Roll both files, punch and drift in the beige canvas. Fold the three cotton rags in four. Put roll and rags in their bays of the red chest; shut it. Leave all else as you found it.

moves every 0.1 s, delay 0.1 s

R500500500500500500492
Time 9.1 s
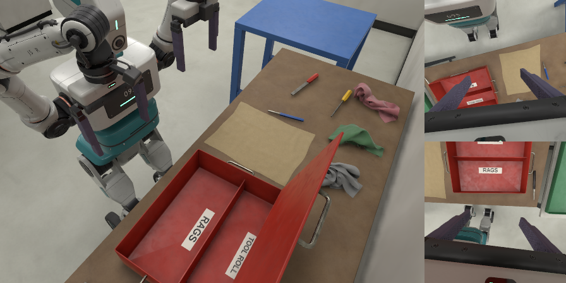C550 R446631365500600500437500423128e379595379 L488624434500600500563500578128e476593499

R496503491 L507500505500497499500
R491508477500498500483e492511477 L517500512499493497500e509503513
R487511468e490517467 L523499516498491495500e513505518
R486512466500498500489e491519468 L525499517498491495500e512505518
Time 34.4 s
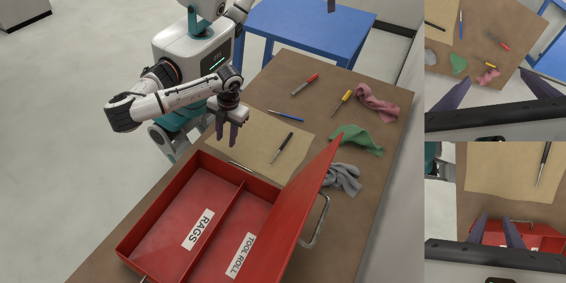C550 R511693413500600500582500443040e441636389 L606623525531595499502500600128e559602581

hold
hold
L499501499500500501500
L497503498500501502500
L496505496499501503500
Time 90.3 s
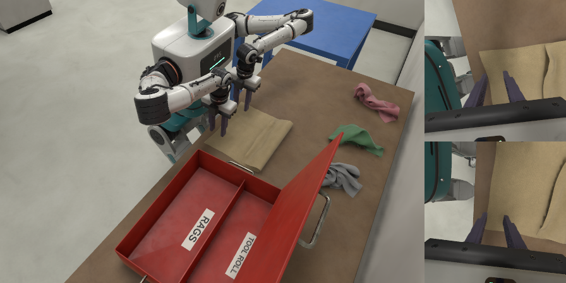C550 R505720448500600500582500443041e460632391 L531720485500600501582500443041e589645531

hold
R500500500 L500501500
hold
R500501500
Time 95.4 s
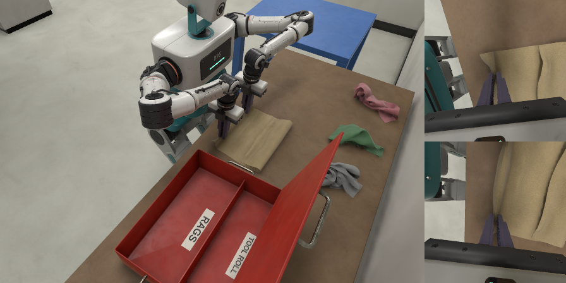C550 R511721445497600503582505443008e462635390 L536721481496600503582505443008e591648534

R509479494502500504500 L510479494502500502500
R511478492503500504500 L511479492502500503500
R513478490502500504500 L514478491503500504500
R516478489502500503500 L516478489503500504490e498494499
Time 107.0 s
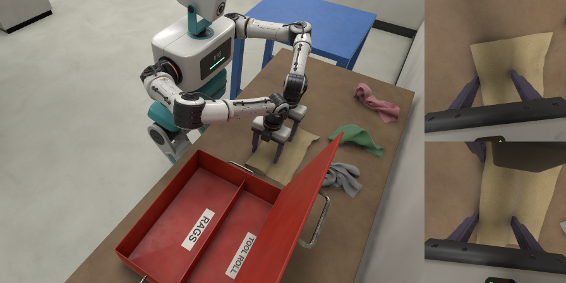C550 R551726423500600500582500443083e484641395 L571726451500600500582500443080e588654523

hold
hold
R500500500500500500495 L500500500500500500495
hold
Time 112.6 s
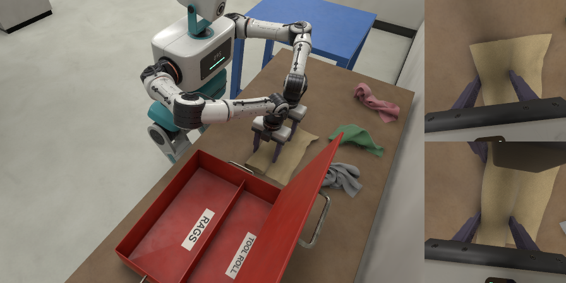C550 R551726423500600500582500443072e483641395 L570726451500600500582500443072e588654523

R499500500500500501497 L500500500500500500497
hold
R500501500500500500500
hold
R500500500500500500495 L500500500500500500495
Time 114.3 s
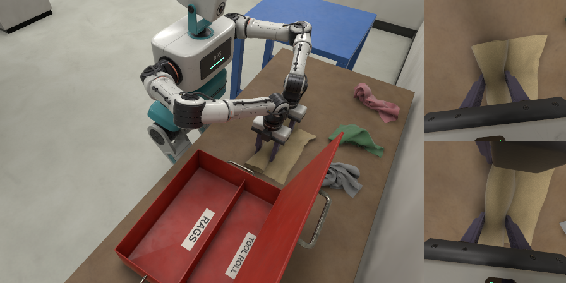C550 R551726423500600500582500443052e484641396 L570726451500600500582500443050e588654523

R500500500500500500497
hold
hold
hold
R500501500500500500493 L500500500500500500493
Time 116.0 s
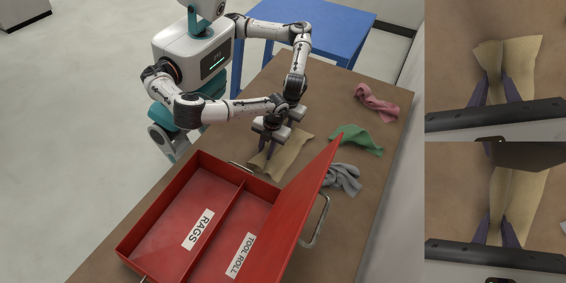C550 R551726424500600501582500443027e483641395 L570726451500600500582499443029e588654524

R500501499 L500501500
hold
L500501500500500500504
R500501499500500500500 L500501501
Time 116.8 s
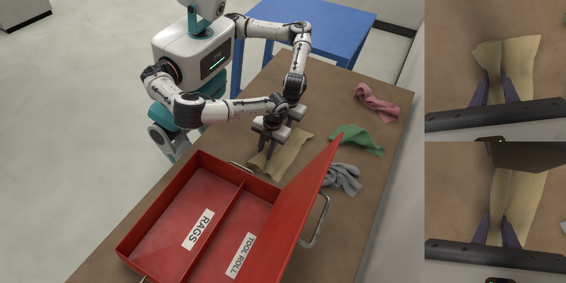C550 R551726424500600500582500443027e484641395 L570726451501600500583499444029e588654524

R501489499 L500489500
R500486499 L500487500
R500486499 L500487501
R501487500 L500487501
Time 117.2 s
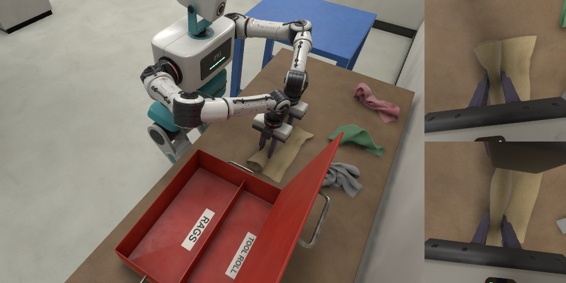C550 R551722423500600501582500443027e483639396 L571722450501600500583499444029e588652524

R501489500 L501489501
R500492499 L501492500
hold
hold
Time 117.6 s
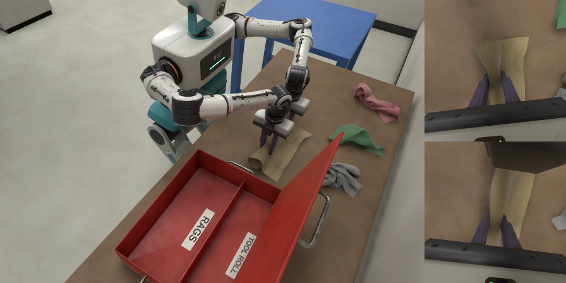C550 R552718423500600500582500443027e482638396 L571718450501600500583499444029e587650524

hold
hold
L500500500500500501504
hold
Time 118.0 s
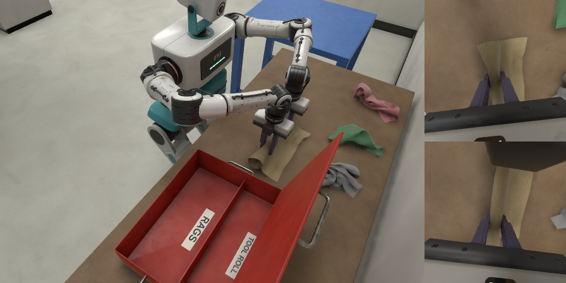C550 R551718423500600500582500443027e482638396 L571717450501600500582499443026e587650524

L500499500500500500500
hold
hold
hold
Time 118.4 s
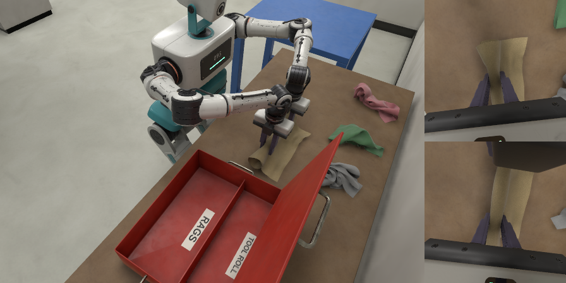C550 R551718423500600500582500443027e482638396 L571718450500600500582500443026e587651524

hold
hold
hold
hold
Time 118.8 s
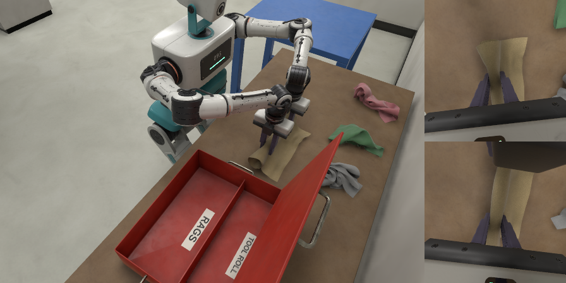C550 R551718423500600500582500443027e482638396 L571718450500600500582500443026e587651524

hold
hold
R501491500501500501500 L500491500501500502500
R501482500502500503500 L500482500502500503500
R501476500503500504500e504492506 L501477500503500503500
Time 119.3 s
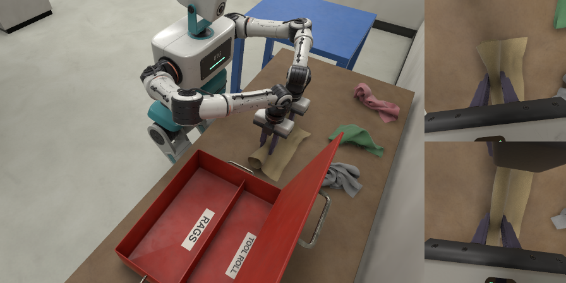C550 R552716423499600501582501443027e483637396 L571716450499600501582501443026e587650523

R501474499503500504500e504491507 L501474499503500504500
R502474499503500504500e505492507 L502473499502500504500
R502476499503500503500 L502476499502500503500
R502482499502500503500 L503482498503500503500
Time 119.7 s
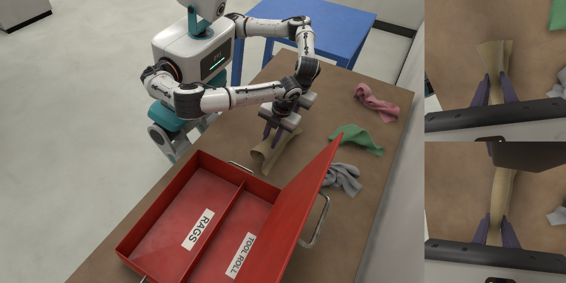C550 R552705423493600505582509443027e485634399 L572706450493600505582508444026e585647521

R503488498502500504500 L503488498503500503500
R505495497 L504495497
R506502496 L506502496500500501500
R507506494 L508506495e498502496
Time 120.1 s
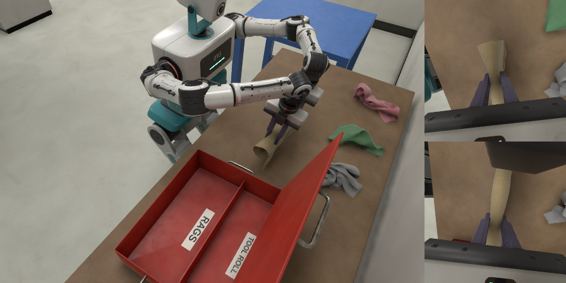C550 R554700422488599508581514444027e488634401 L573700449489599508582513444026e582645518

R509508493 L509508494e497501494
R510510493 L510509493
R510510493 L510510493499500499500
R510510493498500497500 L511510493498500497500
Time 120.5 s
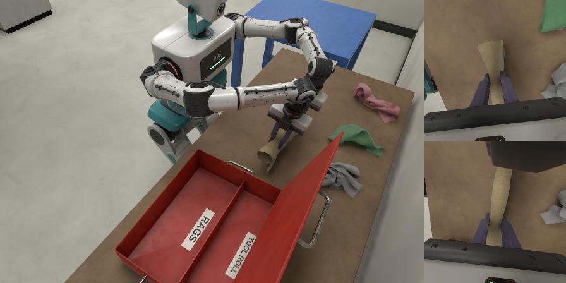C550 R558704419488599508581514444027e491636402 L577704446488599508582514444026e581647515

R511511493496500494500 L511511493497500494500
R511511492496500493500 L511511492496500493500
R511511492496500493500e498500498 L511511492495500494500
R512512492496500493500e498500498 L511512492495500494500
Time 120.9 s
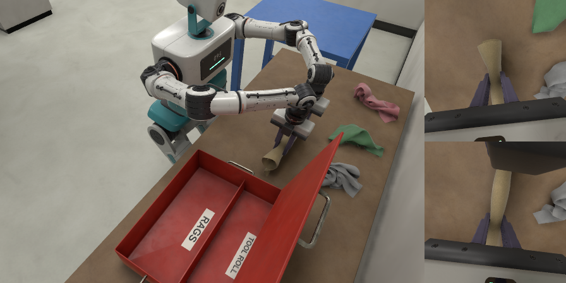C550 R562709416495600504582507443027e492638402 L582709443496600504582506443026e582648515

R511511493496500494500 L511512493495500494500
R510511493496500494500 L510511493496500494500
R510511493496500494500 L510511493496500495500
R509511494497500495500 L509511493496500495500
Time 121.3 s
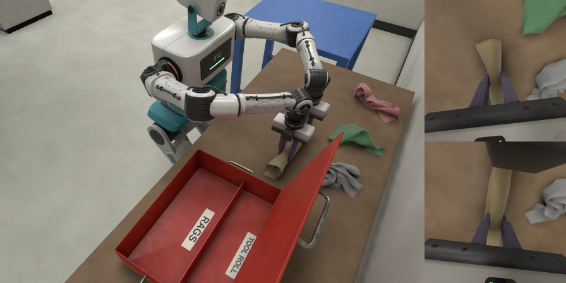C550 R567714412504600497582495443027e491639401 L587715440505600497582495443026e583650516

R509511494497500495500 L509510495497500495500
R508509495496500494500 L508508495497500495500
R506506496497500495500 L506507496496500496500
R503503498498500497500 L503504498498500497500
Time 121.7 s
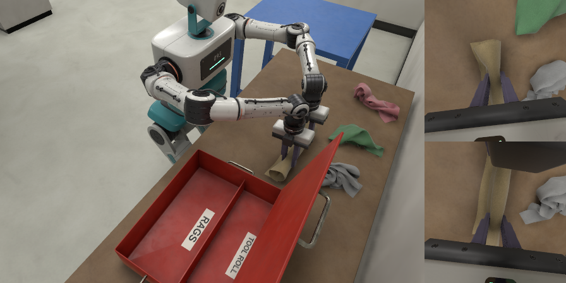C550 R571719410511599493581487443027e491641400 L590719437511599493582487444026e584652517

hold
hold
hold
hold
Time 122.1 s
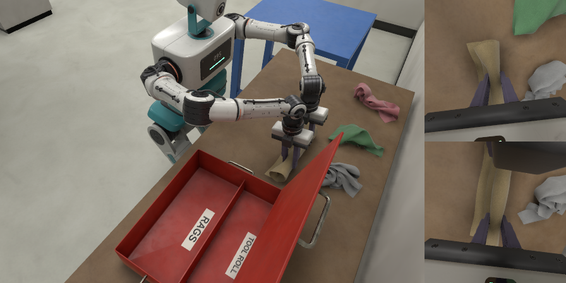C550 R572720409514598490581483444027e490641399 L591720436515598490581482444026e584653518

R500501500500500500510 L499501500500500500510
R499502500500500500505 L499502500500500500506
R499503501 L499503501
R499502501501500501508 L499502501500500501509
R499502500 L500502500
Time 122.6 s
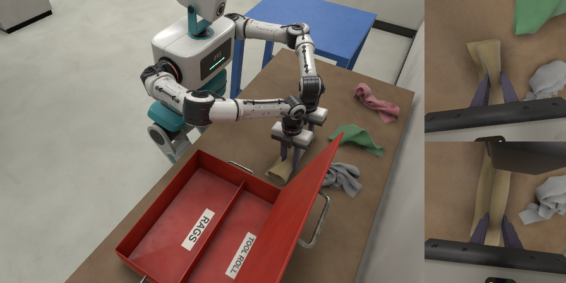C550 R572721409514599490581483444032e490641399 L591721436515598491581483444031e584653518

R500502500500500501506 L500502500500500501506
R500502500 L500502500
R500502500501500500505 L500502500501500501505
R499502500501500500500 L500502500
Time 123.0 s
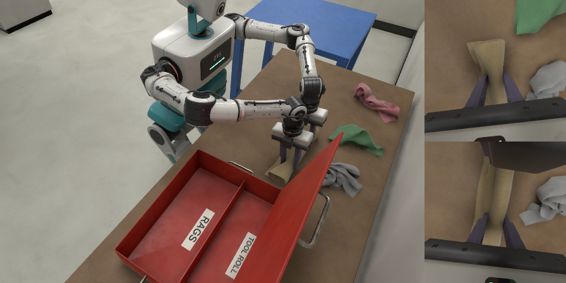C550 R572722409513599491581484444038e491642399 L591722436514599491581484444038e585654518

R499502500500500501505 L499502500501500500505
R500502501500500501500 L499502501
R500503501501500501504 L500502501500500501504e500498500
L500502500
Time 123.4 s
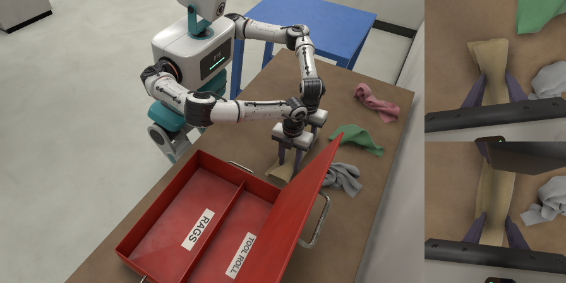C550 R572723409512599492581485443052e491643399 L591723437513599492581485444052e584654517

R500503500500500501508 L500501500500500500508
R500503500
R500501500500500500508 L500500500500500500508
L500500500
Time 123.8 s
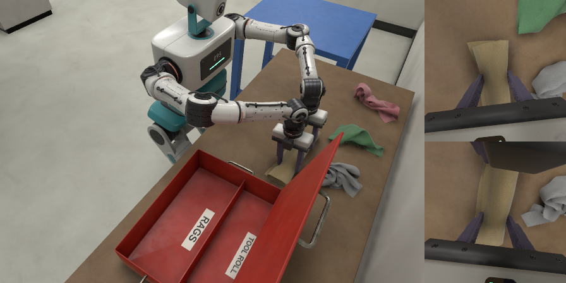C550 R571724409511599492581487444068e492643400 L591724437512599492582485444068e584654517

R500499500500500499508 L500500500500500500508
hold
R499498500500500500508 L499499500500500500508
R499497501e500495502 L499497500
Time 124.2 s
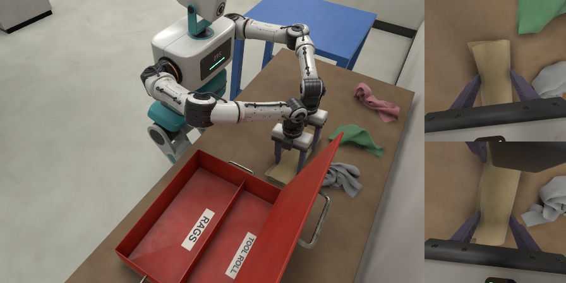C550 R571723409512599492581486443076e491643399 L591724437512599492582485444076e584654517

R500495501500500500508 L500495500500500500508
R500493500 L500492501
R499490500 L499489501
R498486501 L499486501
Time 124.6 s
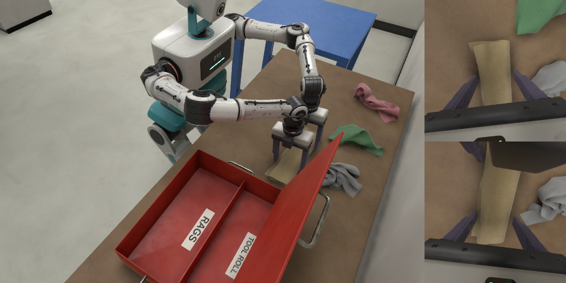C550 R571721409512599492581486443092e491641400 L590721437512599492582485444092e584653517

R498482502499500499500 L498482501500500499500
R498478502 L497478502499500499500
R497476502499500499500 L497476503499500499500
R497478502e493487502 L498478502499500499500
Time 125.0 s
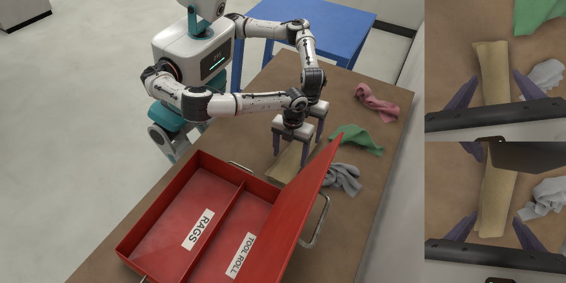C550 R570712410513599491581484444092e489638400 L589712438513599491581484444092e584649518

R497483502499500499500 L497483502499500499500
R499490501 L498490501
hold
hold
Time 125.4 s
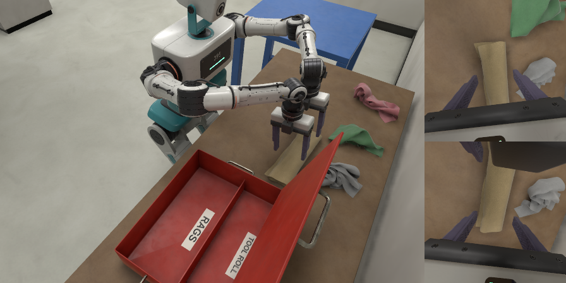C550 R569706411514598490581482444092e487634400 L589706438515598490581482444092e584645520

hold
R507502496501502501487 L501498509496501505496e510499519
R514503491502504501474 L502495517491502509492
R519503489502505501500 L504492524488502511500
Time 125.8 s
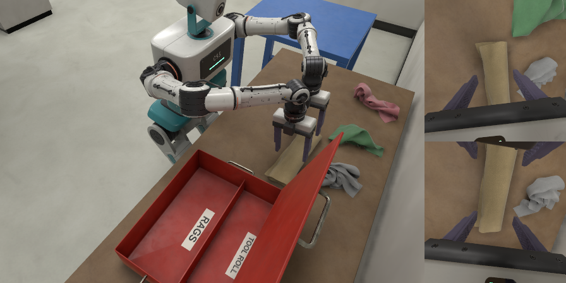C550 R571706409513599491580484442092e488634401 L589705441510598486581484444092e585645523

R521503487502506501461 L504491526488503512487
R523504486502506501500 L504489529489503512500
R522505486502505501480 L505489531489502511496
R520505488502505501500 L505489533489502511500
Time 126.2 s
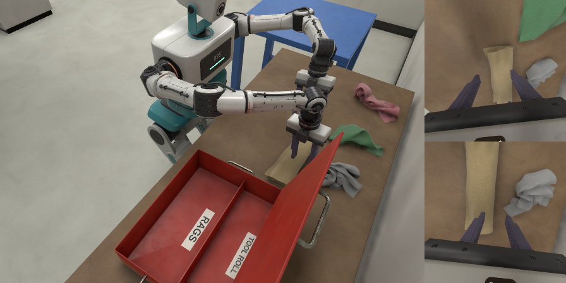C550 R581708404510599494575488435042e497640405 L590701453492594468582487444075e594650545

R517506490501505501496 L505488535489502512496e502514554
R514510492500503500500 L506487536489503512500
R512513493500501499496 L506487537489503511496
R510517494 L505486536489502511500
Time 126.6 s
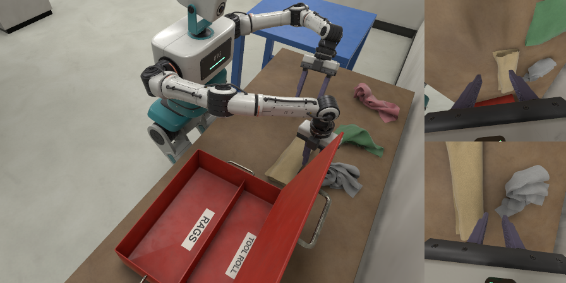C550 R587711400508600496571491431036e507646412 L593696466477586454582491443071e596657569

R509519495499500500496 L505486536489502512496
R508517496 L506487535489503512500
R507514496 L506487534489503511496
R504508498 L505487532489503511500
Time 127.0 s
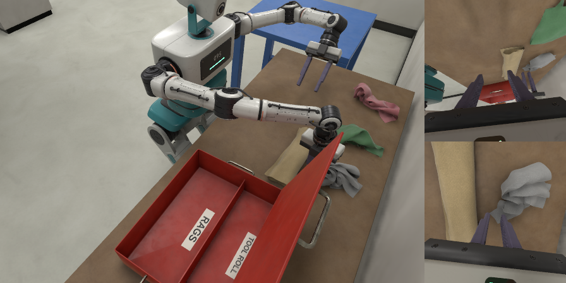C550 R591719398508600495571491431028e512653417 L596689484460569440581495441059e591663588

R501503500 L504487530489503511495
L504488527489503512500
L504489524489503512496
L503490520489502511500e493501512
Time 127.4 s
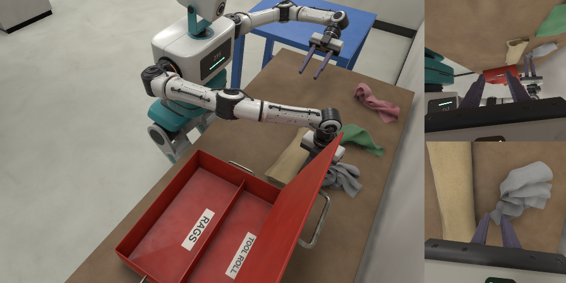C550 R592721397509599495571490430028e513654418 L597684496449552432579498439054e586667598

L502492517490502510500e494500509
L501495509494502506500e498504502
L500499503e500502500
L499500499500500501500
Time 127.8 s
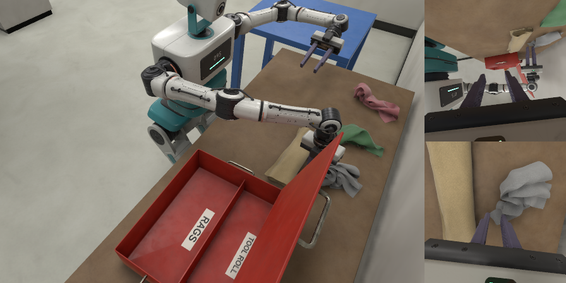C550 R592721397509599495571490431028e513654418 L598681503441535427577500437050e583668602

hold
hold
R500504500
R500508500 L500500500
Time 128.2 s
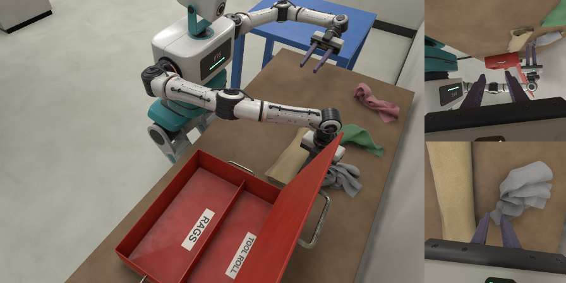C550 R592721397509599495571490431028e513654418 L598681503441534427578500437050e583668602

R500511500
R501511500
R501510500
R500508501
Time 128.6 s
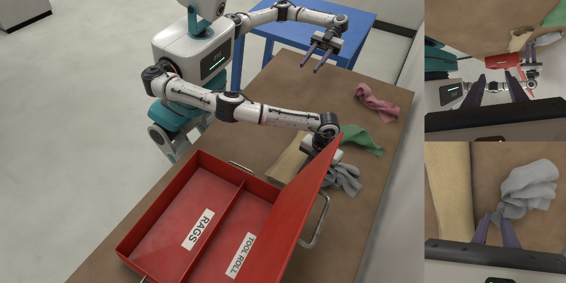C550 R592726397509599495571490430028e513656418 L598681503441534427578500437050e583668602

R500505501
hold
hold
R500503500500500500495
hold
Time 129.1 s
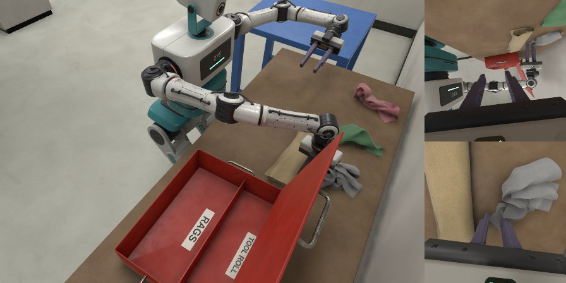C550 R592727397509599495571490431028e513657417 L598681503441534427578500437050e583668602

hold
hold
hold
hold
R500502500500500500495
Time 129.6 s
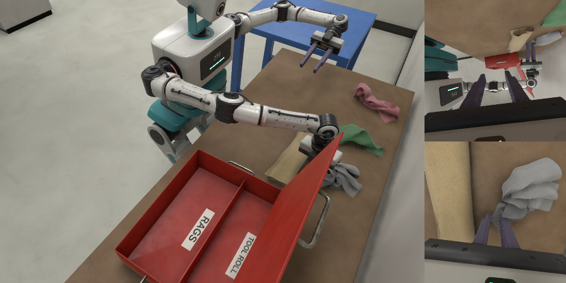C550 R592727397509599495571490431023e513657417 L598681503441534427578500437050e583668602

R501502499
R502502498500500500495
R502502498
R502502498500500500494
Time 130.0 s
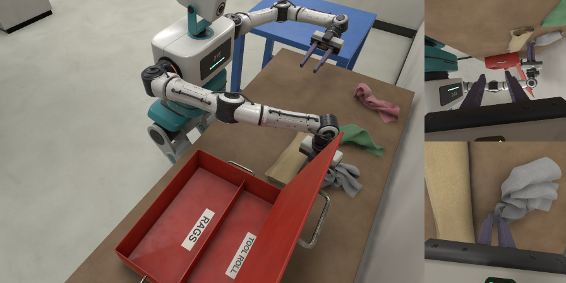C550 R592727397509599495571490431013e513658418 L598681503441534427578500437050e583668602

R502502498500500500494
R502502498500500500495
R503502497
R504503497
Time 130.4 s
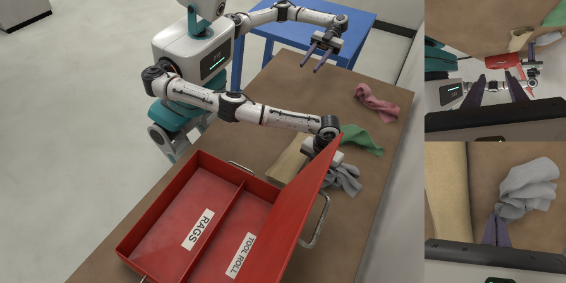C550 R593727396509599495571490431004e515659420 L598681503441534427578500437050e583668602

hold
R501503499
hold
hold
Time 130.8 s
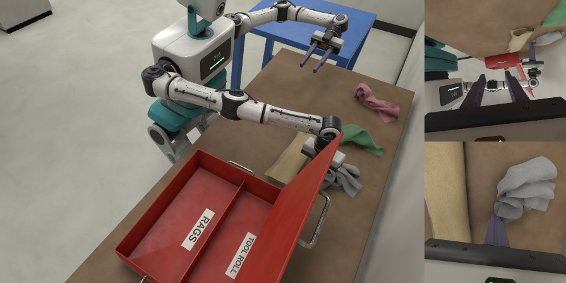C550 R594727396509599495571490431000e517661424 L598681503441534427578500437050e583668602

R498503501
R495502503
R492502505501500501500e489489483
R491502507
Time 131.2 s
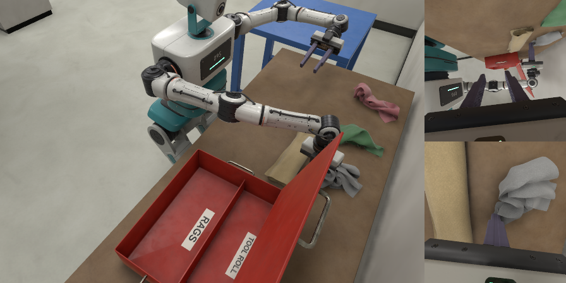C550 R593727396509599495571490430000e515659420 L598681503441534427578500437050e583668602

R491502508501500501500
R490502507
R491502507501500502500
R492502506
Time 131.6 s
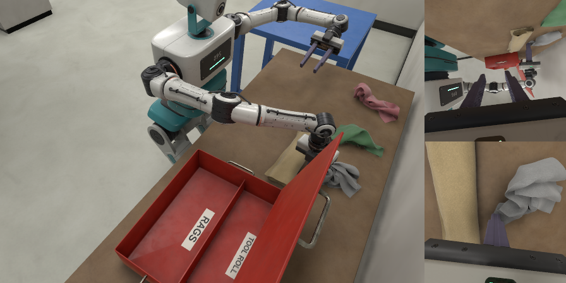C550 R589727399508600496571491430000e510654414 L598681503441534427578500437050e583668602

R494502505
R495502503501500501510
R497500501503500501509
R500497500505500500514
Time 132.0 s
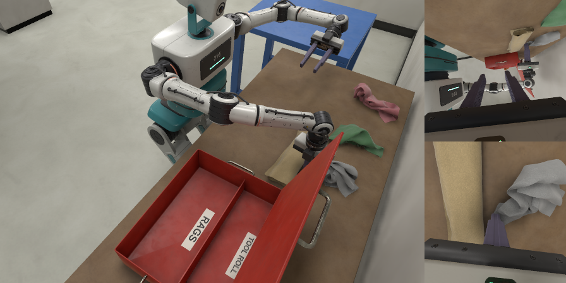C550 R587727401507600497571493430000e508653412 L598681503441534427578500437050e583668602

R501494498505500499500
R502492498504499499510
R503492498505500498500
R504494498506500496510
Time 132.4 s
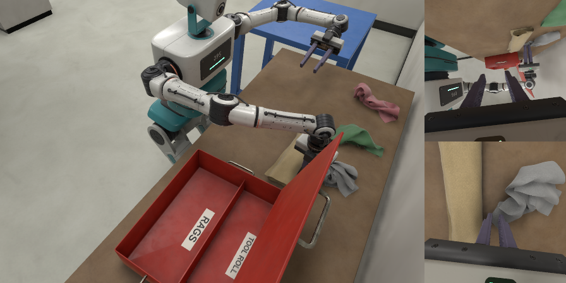C550 R588724400508600504572497430020e508654412 L598681503441534427578500437050e583668602

R504495497506500496500
R504495498506500496506 L500500500
R504496499506500496500
R503497498505500496500
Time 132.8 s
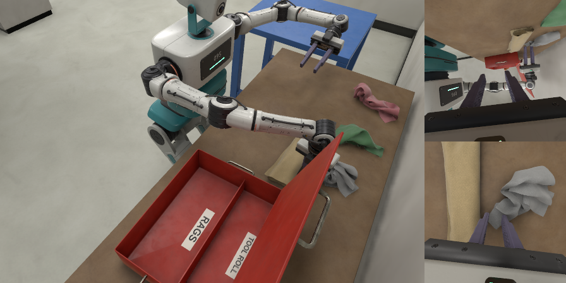C550 R589722400514598513572499430032e507655411 L598681503441534427578500437050e583668602

R502498499503500498500
hold
hold
hold
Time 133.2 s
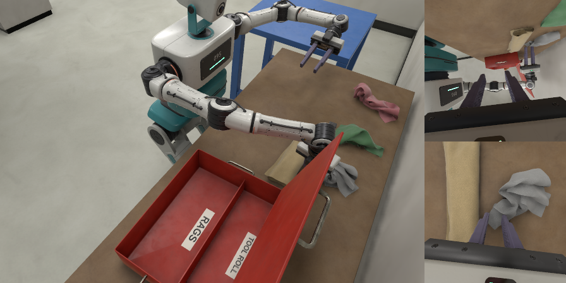C550 R590721399517597517572500430032e507656410 L598681503441534427578500437050e583668602

R498504500499497501500
R497508501497494503500
R496511501496492503500
R496511500495492503500
